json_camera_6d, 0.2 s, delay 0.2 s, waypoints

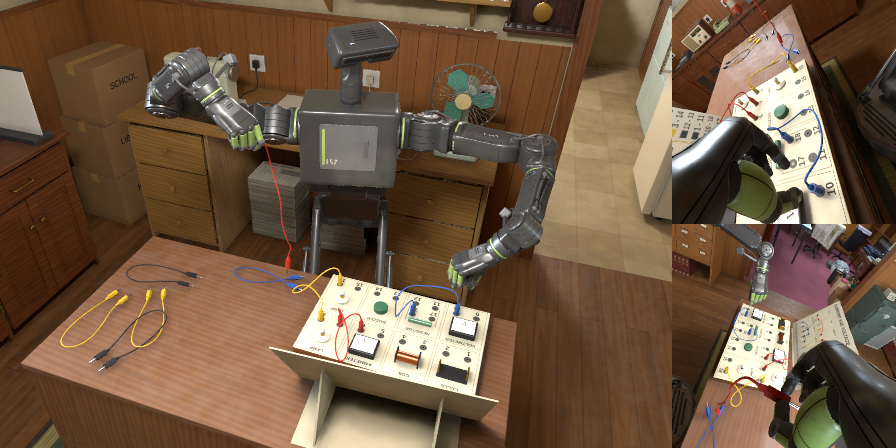R -205 -175 1281, 9 72 69, 82 34 -46, 1, tips 18 35 106, 19 56 107, 7 45 63, -10 43 56, -22 42 51. L 318 153 1372, -3 80 60, 100 7 -5, 12, tips 14 -28 125, 15 -66 126, 6 -43 74, -10 -40 66, -21 -39 59. Base. Camera 1827, 1 -82 -58
{"right": {"position": [-0.205, -0.175, 1.281], "rotation": [0.562, -0.606, 0.563, 0.823, 0.340, -0.456], "gripper": 0.001, "thumb": [0.018, 0.035, 0.106], "index": [0.019, 0.056, 0.107], "middle": [0.007, 0.045, 0.063], "ring": [-0.010, 0.043, 0.056], "little": [-0.022, 0.042, 0.051]}, "left": {"position": [0.318, 0.153, 1.372], "rotation": [0.085, -0.593, 0.801, 0.996, 0.074, -0.051], "gripper": 0.012, "thumb": [0.014, -0.028, 0.125], "index": [0.015, -0.066, 0.126], "middle": [0.006, -0.043, 0.074], "ring": [-0.010, -0.040, 0.066], "little": [-0.021, -0.039, 0.059]}, "base": [0.000, 0.000, 0.000]}

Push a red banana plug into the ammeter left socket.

{"right": {"position": [-0.205, -0.175, 1.281], "rotation": [0.568, -0.602, 0.561, 0.819, 0.346, -0.457], "gripper": 0.000, "thumb": [0.019, 0.046, 0.101], "index": [0.022, 0.044, 0.099], "middle": [0.007, 0.045, 0.063], "ring": [-0.010, 0.041, 0.057], "little": [-0.021, 0.042, 0.051]}, "left": {"position": [0.318, 0.153, 1.372], "rotation": [0.084, -0.594, 0.800, 0.996, 0.071, -0.052], "gripper": 0.011, "thumb": [0.015, -0.028, 0.124], "index": [0.015, -0.065, 0.126], "middle": [0.006, -0.043, 0.074], "ring": [-0.010, -0.040, 0.065], "little": [-0.021, -0.039, 0.059]}, "base": [0.000, 0.000, 0.000]}
